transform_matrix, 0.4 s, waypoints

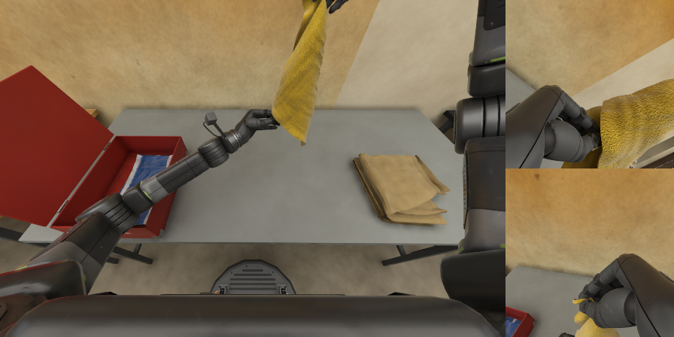R 540 -124 546, 0 71 -71, 100 0 0, 0, tips 16 44 124, 22 55 127, 2 53 125, -13 47 122, -28 49 109. L 518 -76 284, 0 -98 17, -100 0 0, 0, tips 15 -41 124, 21 -50 126, 4 -49 126, -13 -47 122, -28 -49 109. Base. Head 0 52. Camera 80 -1 600, 60 0 -80, 0 -100 0
right matrix: -0.002 1.000 -0.002 0.540 0.706 0.002 0.709 -0.124 0.709 0.000 -0.706 0.546; gripper: 0.000; thumb: 0.016 0.044 0.124; index: 0.022 0.055 0.127; middle: 0.002 0.053 0.125; ring: -0.013 0.047 0.122; little: -0.028 0.049 0.109
left matrix: 0.003 -1.000 -0.001 0.518 0.173 0.001 -0.985 -0.076 0.985 0.002 0.173 0.284; gripper: 0.000; thumb: 0.015 -0.041 0.124; index: 0.021 -0.050 0.126; middle: 0.004 -0.049 0.126; ring: -0.013 -0.047 0.122; little: -0.028 -0.049 0.109
base: 0.000 0.000 0.000
head: 0.001 0.900

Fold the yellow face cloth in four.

right matrix: -0.001 1.000 -0.002 0.539 0.706 0.002 0.708 -0.124 0.708 -0.001 -0.706 0.546; thumb: 0.021 0.082 0.100; index: 0.019 0.027 0.113; middle: 0.005 0.042 0.120; ring: -0.013 0.047 0.121; little: -0.027 0.049 0.109
left matrix: 0.009 -1.000 0.018 0.518 0.164 -0.017 -0.986 -0.074 0.986 0.012 0.164 0.285; thumb: 0.021 -0.082 0.100; index: 0.018 -0.027 0.113; middle: 0.005 -0.037 0.118
head: 0.001 0.898
